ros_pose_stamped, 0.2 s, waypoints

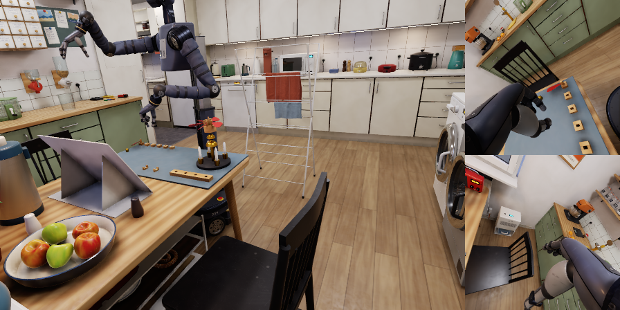R 608 -59 1313, 0 0 -100, 100 1 0, 96, tips 15 -12 123, 21 106 124, 4 106 125, -13 107 122, -28 104 102. L 326 196 906, 2 2 -100, -71 71 0, 7, tips 15 -31 125, 16 -63 125, 7 -44 74, -10 -40 66, -21 -39 59. Base. Camera 681 1790 1270, -46 -82 -35, -86 51 -7
right_pose: {position: {x: 0.6077, y: -0.0587, z: 1.3135}, orientation: {x: -0.704, y: -0.710, z: 0.001, w: 0.001}}
right_gripper: {position: 0.0960}
right_thumb: {thumb_x: 0.0149, thumb_y: -0.0121, thumb_z: 0.1231}
right_index: {index_x: 0.0211, index_y: 0.1056, index_z: 0.1242}
right_middle: {middle_x: 0.0040, middle_y: 0.1063, middle_z: 0.1253}
right_ring: {ring_x: -0.0125, ring_y: 0.1067, ring_z: 0.1216}
right_little: {little_x: -0.0282, little_y: 0.1044, little_z: 0.1022}
left_pose: {position: {x: 0.3255, y: 0.1959, z: 0.9056}, orientation: {x: -0.382, y: 0.924, z: 0.004, w: 0.013}}
left_gripper: {position: 0.0068}
left_thumb: {thumb_x: 0.0150, thumb_y: -0.0314, thumb_z: 0.1248}
left_index: {index_x: 0.0156, index_y: -0.0627, index_z: 0.1254}
left_middle: {middle_x: 0.0066, middle_y: -0.0439, middle_z: 0.0742}
left_ring: {ring_x: -0.0097, ring_y: -0.0402, ring_z: 0.0661}
left_little: {little_x: -0.0210, little_y: -0.0390, little_z: 0.0594}
base: {forward: 0.0000, left: 0.0000, turn_left: 0.000}

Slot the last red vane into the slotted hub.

right_pose: {position: {x: 0.6077, y: -0.0586, z: 1.3136}, orientation: {x: -0.704, y: -0.710, z: 0.001, w: 0.001}}
left_pose: {position: {x: 0.3441, y: 0.1482, z: 0.8875}, orientation: {x: -0.338, y: 0.941, z: 0.001, w: 0.007}}
left_thumb: {thumb_x: 0.0150, thumb_y: -0.0312, thumb_z: 0.1248}
left_index: {index_x: 0.0155, index_y: -0.0624, index_z: 0.1259}
left_middle: {middle_x: 0.0066, middle_y: -0.0440, middle_z: 0.0742}
left_ring: {ring_x: -0.0097, ring_y: -0.0401, ring_z: 0.0661}
left_little: {little_x: -0.0207, little_y: -0.0390, little_z: 0.0595}
